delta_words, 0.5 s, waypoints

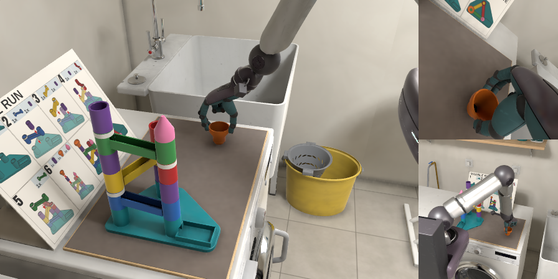R 15 592 915, 0 100 0, -93 0 36, 50, tips 15 12 124, 24 77 125, 6 77 125, -10 40 60, -21 40 54. Base. Camera 1505, -1 57 82, 100 2 0

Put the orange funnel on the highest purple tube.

R left 18 up 45 near 23 close 15t502524496i499488498m500488497r500502496l500501498
